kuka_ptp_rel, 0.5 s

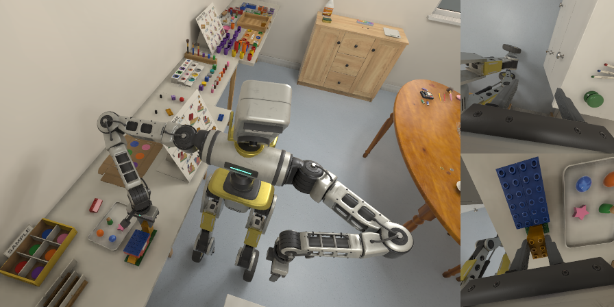R joints 56 88 -89 134 -115 68 50, 256 -323 864, 0 0 -100, 3 -100 0, 30. L joints 96 64 -110 141 81 -79 -9, 279 210 947, 0 0 -100, 100 7 0, 74. Torso joints 451. Base. Camera 669 73 1892, -66 -14 -74, -31 95 10

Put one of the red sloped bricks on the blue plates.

R: PTP_REL {A1 0.71, A2 0.76, A3 0.85, A4 0.92, A5 1.24, A6 1.06, A7 -0.35}
R: GRIP(42.4)
L: PTP_REL {A1 -0.02, A2 0.05, A3 -0.02, A4 0.03, A5 -0.06, A6 0.02, A7 -0.01}
